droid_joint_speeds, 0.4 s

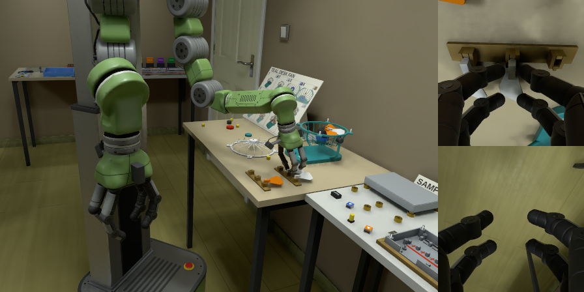R joints 50 -7 53 68 117 152 -3, 351 -520 154, 0 0 -100, 34 94 0, 35, tips 19 -26 146, 18 25 147, -18 25 147, -18 -25 146. L joints -13 7 11 84 128 112 110, 536 162 39, 22 22 -95, -71 70 0, 13, tips 18 15 147, 18 -14 147, -18 -14 147, -18 15 147. Torso joints 764. Base. Camera 699 -940 516, -36 86 -36, 92 40 5

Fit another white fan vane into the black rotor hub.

[0.00, 0.00, 0.00, 0.00, 0.00, 0.00, 0.00, 0.72, 0.000, 0.000, 0.000, 0.000, 0.000, 0.000, 0.000, 0.000, 0.000, 0.000, 0.000, 0.000, 0.00, 0.00, -0.01, -0.01, 0.01, -0.02, 0.01, 1.00, 0.000, -0.012, 0.000, 0.000, 0.012, 0.000, 0.000, 0.016, 0.000, 0.000, -0.019, 0.000, 0.000, 0.000, 0.000, 0.000]
